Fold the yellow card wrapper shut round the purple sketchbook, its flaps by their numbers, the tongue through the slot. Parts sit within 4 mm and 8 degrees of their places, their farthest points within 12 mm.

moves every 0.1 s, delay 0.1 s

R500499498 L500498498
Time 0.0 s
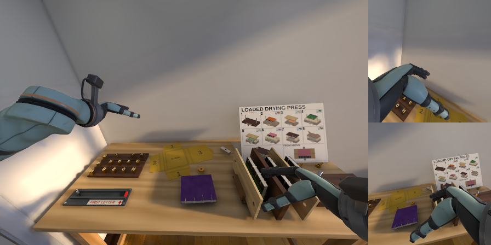C527 R539566298431564533551511585081t513490603i518589604m503590605e600595252 L452537349565550558568498426081t513510603i518411604m503411605e376544284 E523518

E490505
R501498499 E465517
R501498499 E433532
E407543
E400546
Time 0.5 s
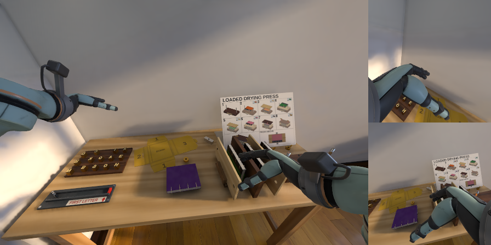C534 R523564306425564517531511595081t513490603i518589604m503590605e593593275 L426535336550550571583498444081t513510603i518411604m503411605e367542255 E510524

E414540
E445526
hold
hold
hold
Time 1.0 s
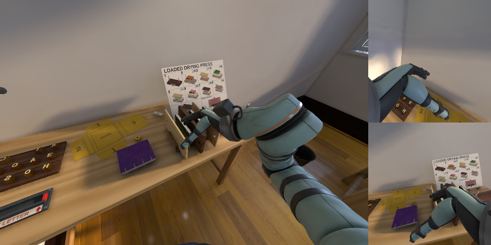C543 R500562311424564494501511599081t513490603i518589604m503590605e576591302 L399533311527550582595498470081t513510603i518411604m503411605e366540216 E492532

hold
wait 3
Lt515493502i501494498m500497500
Lt540468497i502483491m500486497
Lt550442483i503476485m500477493
Lt533424466i504474480m500471487
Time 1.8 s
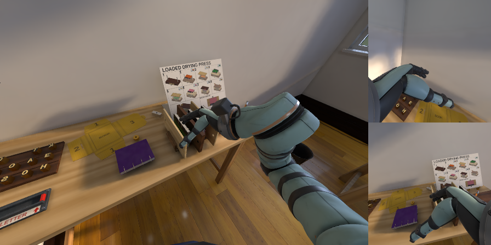C543 R500562311424564494501511599081t513490603i518589604m503590605e576591302 L399533311526550582596498471075t550485602i519398598m503398603e366540216 E492532

Lt499428461i503482484m500477487
hold
Lt486482490i501497497m500493493
Lt492497501i501500500m500504502
Lt494506509i502508507m500543517
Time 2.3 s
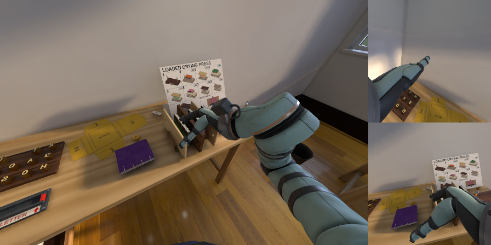C543 R500562311424564494501511599081t513490603i518589604m503590605e576591302 L399533311526550582596498471026t552417565i522382585m503375590e366540216 E492532

Lt489511513i502514511m501582500
Lt481515512i502519513m501582465
Lt482512508i501515509m501551452
Lt487507502
Lt494502499i500506503
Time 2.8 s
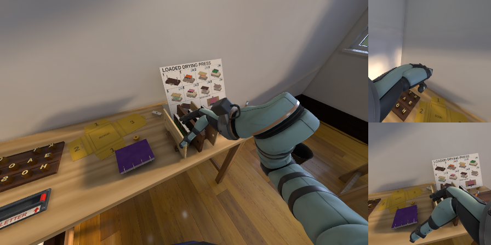C543 R500562311424564494501511599081t513490603i518589604m503590605e576591302 L399533311526550582596498471000t530432579i525403599m504467561e366540216 E492532

Lt498503500i499505503m500500494
Lm500499495
Rt515507502i501506498m500503500
Rt540533497i502517491m500513497 Li500501500
Rt550558483i503524485m500523493
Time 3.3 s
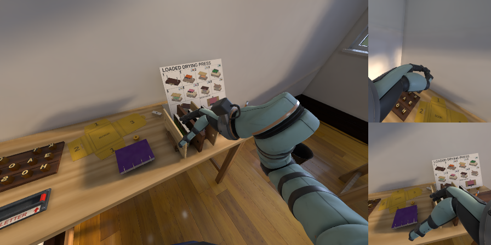C543 R500562311424564494501511599081t528497605i519594602m503594605e576591302 L399533311526550582596498471000t528435579i524408602m505466554e366540216 E492532

Rt533576466i504526480m500529487
Rt499571461i503518484m500523487
hold
Rt487519489i501503497m500507494
Rt493504500i501500500m500496503
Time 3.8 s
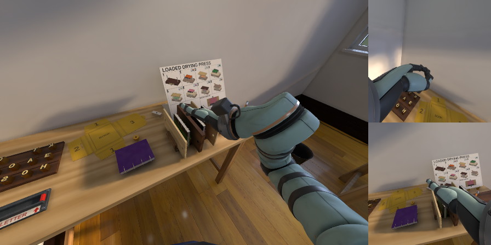C543 R500562311424564494501511599026t552583565i522618585m503625590e576591302 L399533311526550582596498471000t528435580i524408602m505466554e366540216 E492532

Rt494495508i502492507m501457517
Rt488489512i502486511m501417499
Rt481485512i502481513m501418464
Rt481487507i501485509m501450451
Rt488493502
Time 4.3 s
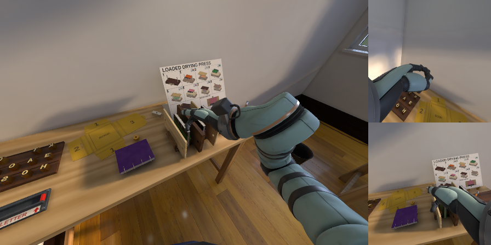C543 R500562311424564494501511599000t533570579i525600598m504534570e576591302 L399533311526550582596498471000t528435580i524408602m505466554e366540216 E492532

Ri500494503
Rt499497501i499495503m500500494
R500498499t499498501m500501495 L502499499500501500500
R493497500502499496500e499487507 L503503496498505499500
R486496501504498492500i500499500e498473514 L503508493495510497500
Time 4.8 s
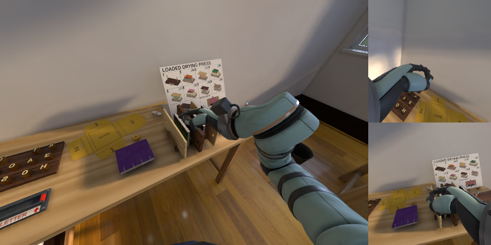C543 R498562311425566494501510600000t528566580i524593602m505534554e575588304 L399534311529551581595497468000t528435580i524408602m505466554e366542216 E492532

R479497501505498490500 L502513493493513497500
R475499501506498489500 L501517496493515497500
R475502500508498489500 L500520500494516497500
R476505498509498490500e481478510 L500522504494517498500
R475508496509498491500 L501525508495518499500
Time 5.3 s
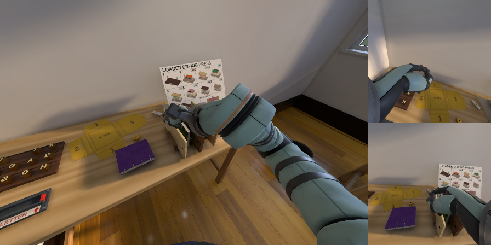C543 R486563312441581501498497600000t527566580i524592602m505534553e567573311 L400544310553558562581486443000t528435580i524408602m505466554e365555214 E492532

R475511495510499491500 L501528512496518500500
R475515494511499492500 L501531515497518502500
R476517493511498493500e472510497 L502532517497517504500
R477521492511497493500e473516494 L505533519497516506500e501511518
R478525491511497493500e476517493 L508534521497516507500e501511522
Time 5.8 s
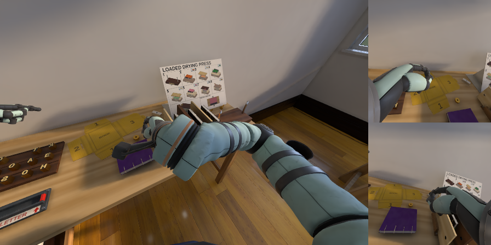C543 R472573310454587517493477597000t527566580i524592602m505534553e553573312 L402563318567564537559484421000t528435580i524408602m505466554e365564219 E492532

R480528490511497493500e479521491 L512534521497515509500e502509526
R483530489510496493500e484520491 L515533520497514512500e503509528
R487533489508493492500 L517530517496512513500e504507529
R490533490506491492500 L519525513496510512500
R496524493503492494500 L518518509497507511500
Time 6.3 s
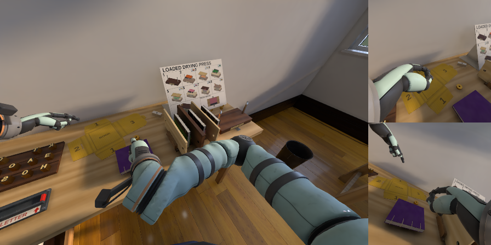C543 R463592306465589528478463590000t527566580i524592602m505534553e546581308 L409582328559579515540488409000t528435580i524408602m505466554e367568233 E492532

R501514496501494496500 L517514506497505510500
R502510497500495496500 L516512505497505510500
R502510497499494496500 L517513505497505510500
R505512498497492495500 L522515505496504511500
R507512499496490494500 L526515504494504513500
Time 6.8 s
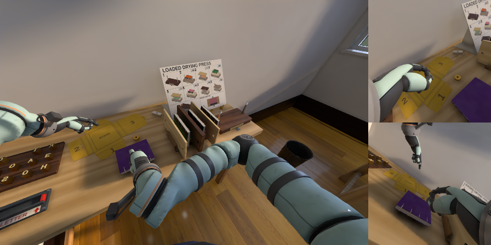C543 R463600305470593523464466587000t527566580i524592602m505534553e550579310 L418591331544590505533489406000t528435580i524408602m505466554e370570245 E492532

R507509499496491495500 L525512502494504513500
R506505499497493497500 L521509501496503510500
R505503499497494498500 L518507500496502509500
R506503499497495497500e511492504 L519507499496502509500
R508505500496492495500 L526509498494502511500
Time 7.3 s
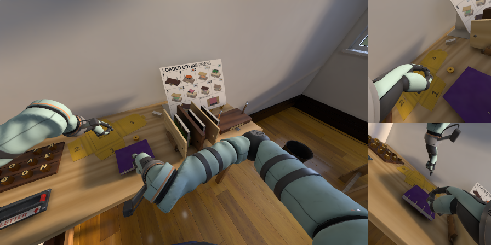C543 R466604304474596514450475583000t527566580i524592602m505534553e556576311 L429597332524597494530486406000t528435580i524408602m505466554e376569259 E492532

R511506502494490495500 L530510498493502513500
R511503502494491496500 L528507498494502512500
R509501501495492497500 L522505497495501510500
L511502497
R501499499 L503499498
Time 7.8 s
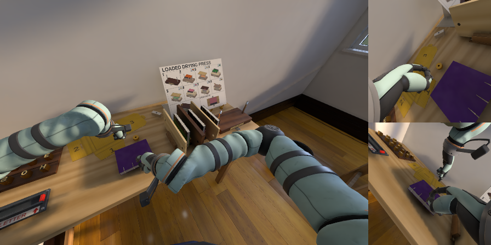C543 R470606304480598502437485576000t527566580i524592602m505534553e564572312 L440602330505599484531483407000t528435580i524408602m505466554e384567272 E492532

L500498498500500500500
hold
hold
hold
hold
